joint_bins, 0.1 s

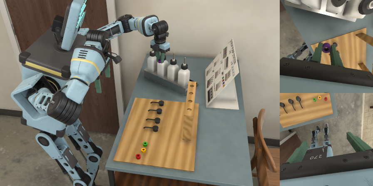R joints 133 41 -68 113 127 -115 85, 318 -181 434, 0 0 -100, 0 -100 0, 110. L joints 113 59 -83 99 -84 102 -79, 475 346 252, 1 0 -100, 86 -51 1, 23. Torso joints 481. Base. Camera 741 -1183 1172, -20 77 -60, 97 23 -4

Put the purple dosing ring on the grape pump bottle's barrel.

128 128 128 128 128 128 128 255 130 133 130 121 127 133 116 41 128 128 128 128
